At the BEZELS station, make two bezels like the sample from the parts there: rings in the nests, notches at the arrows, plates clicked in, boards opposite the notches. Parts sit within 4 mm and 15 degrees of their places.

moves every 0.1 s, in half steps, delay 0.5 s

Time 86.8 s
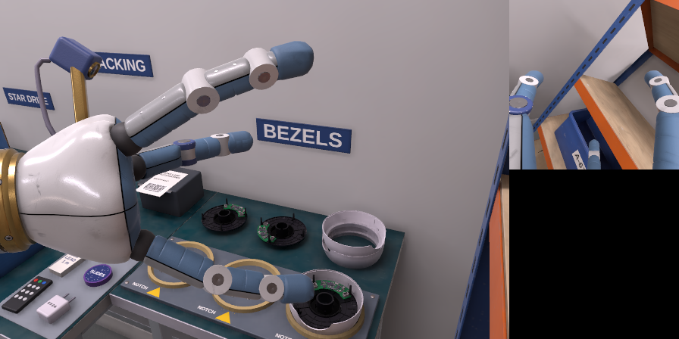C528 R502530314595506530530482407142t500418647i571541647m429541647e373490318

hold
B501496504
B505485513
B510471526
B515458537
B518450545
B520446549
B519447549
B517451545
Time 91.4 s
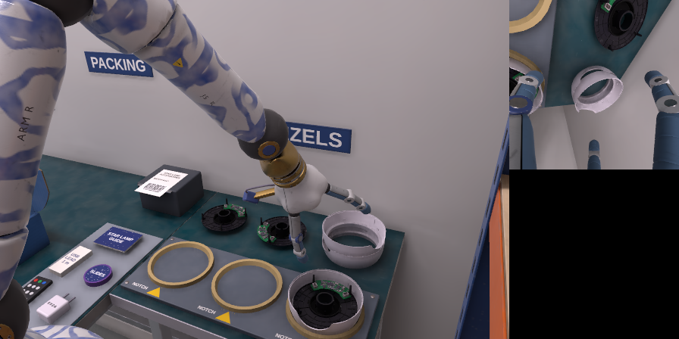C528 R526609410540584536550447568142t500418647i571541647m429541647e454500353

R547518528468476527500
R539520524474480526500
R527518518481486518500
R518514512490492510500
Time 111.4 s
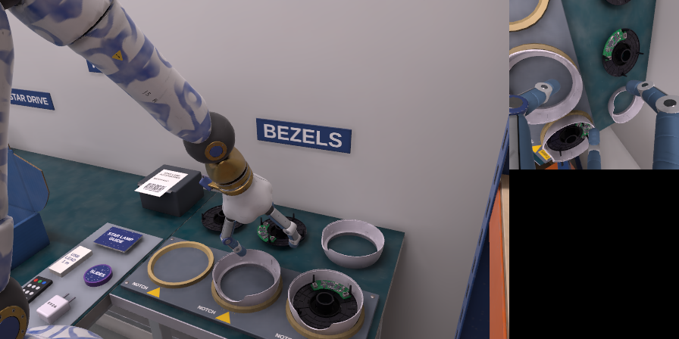C528 R503612407533589533583457534094t500441647i547527647m455526647e439496352

R555504554457454477500t500512500i490494500m505497500
R553508551454460476500t500512500i495497500m504498500
R548512547450466474500t500509500m501499500
R540518543448472475500t500506498i491495497m509495497
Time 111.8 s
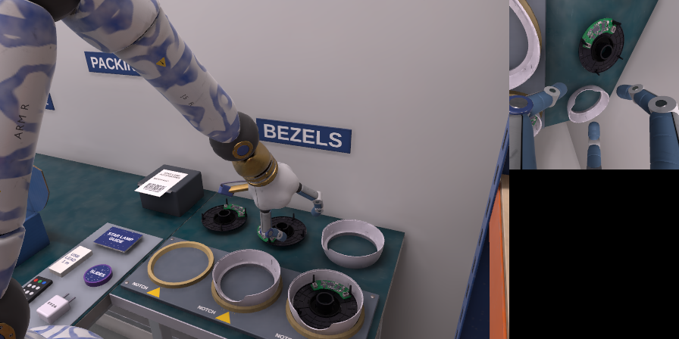C528 R516610419538583540551445566070t500451647i536521647m467519647e451499353

R535524539451476476500t500502500i498499500m501499500e472584588
R527526528462484480500t500503499i496498499m503498499
R514522517474490484500t500512496i487493494m512493494
R507514507486496490500t500502500i502501500m498502500
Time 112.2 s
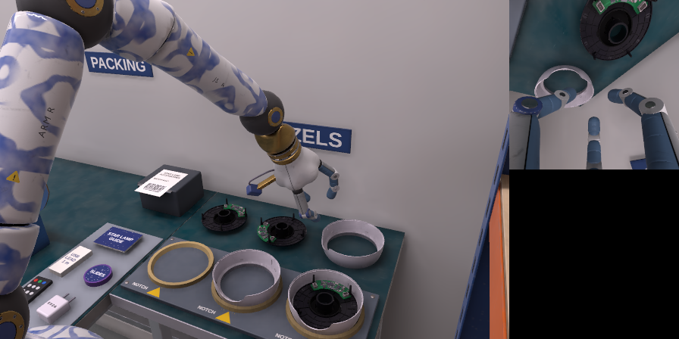C528 R528611430542587525517465592047t500466647i526515647m474515647e450508370

Rm495503502
hold
hold
R504508499t500500501i500500501m501500501
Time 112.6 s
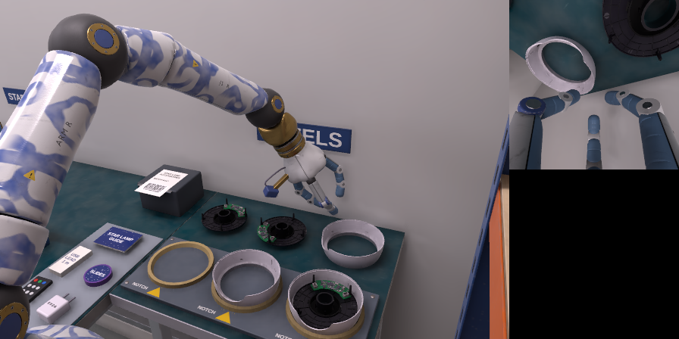C528 R535616436552585504499496600037t500471646i521512646m478512646e446525388

R509516499t500504500i497498500m504498500
R516526498i496498500m505497500
R520532498t500505500i496498500m505497500
R523538498t500504500i496498500m505497500
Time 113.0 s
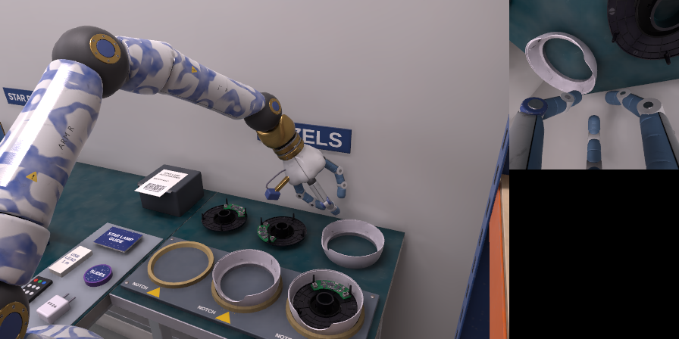C528 R535617437555584501497500600038t500472646i523513646m477513646e444529391

R520536498t500504500i496498500m505497499
R516528498t500505500i496498500m505497499
R512518499t500504500i496498500m505497500
R506510498t500504500i496497500
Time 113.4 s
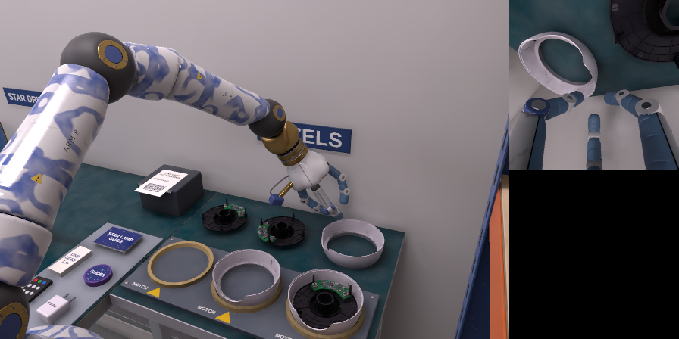C528 R538622436555584501498500600032t500475646i521512646m480512647e446531392

Rt500505500i496497500m504498500
Ri496497500m505497500
Rt500505500i496498500
R500500500t500505500i496498500m504497500
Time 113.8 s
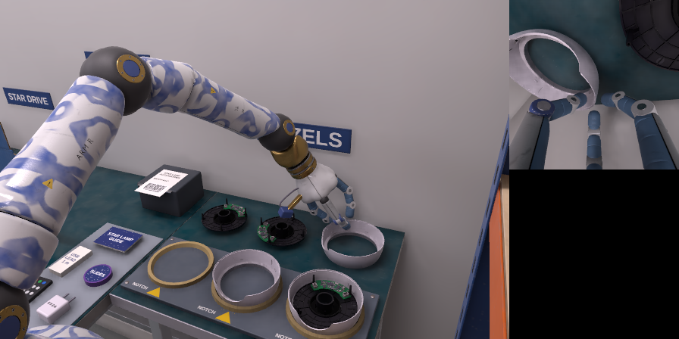C528 R542629436555584501498500600021t500481646i516510646m486508646e450536393

Rt500505500i496498500m505497500
Rt500499500i495497500m501499500
Rt500499500i495497500
Rt500502499i498499499m503497498
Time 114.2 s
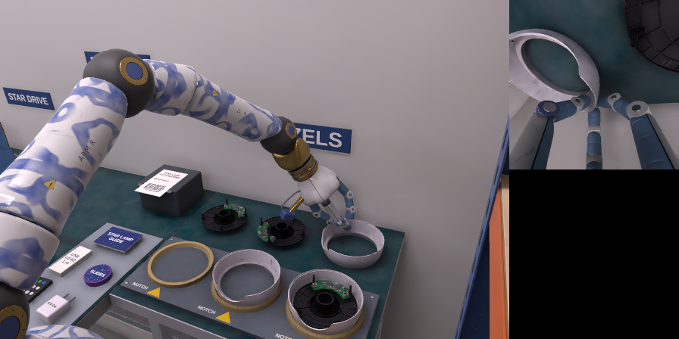C528 R542629436555584501498500600010t500486646i512507647m490506647e451537393

Rt500514493i487492490m517490489
R500498500t500524486i475486478m529483477
R498490501t500529480i468482469m535480466
R494478499
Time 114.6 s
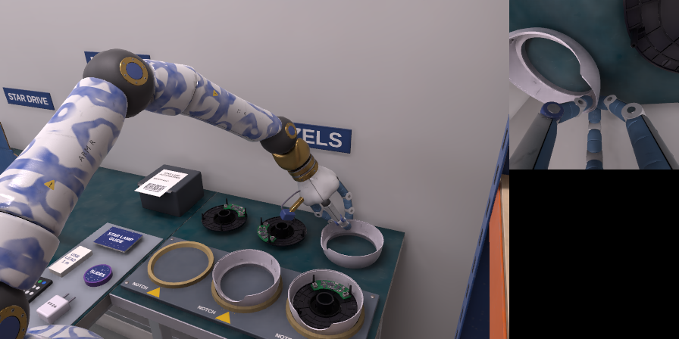C528 R542629436555584501498500600004t500488647i508504647m493505648e451537393

R480460497500494500500t500527481m533480467
R463448492500488500500
R436444486500482500500
R415450484500476500500
R401460482498472501500
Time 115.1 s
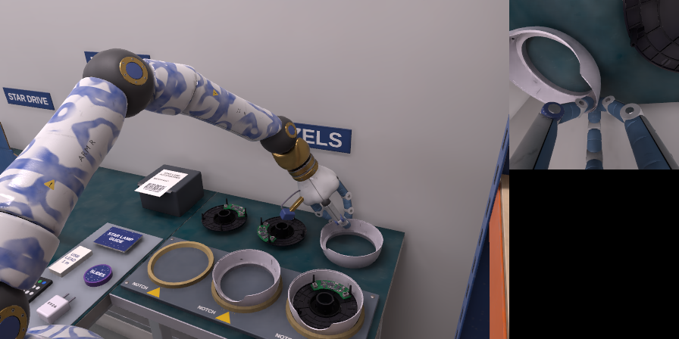C528 R542629436555584501498500600000t500491646i505503645m495504646e451537393

R396470481498470501500
R391478481498468501500
R390482480498468501500
R390486480498470501500
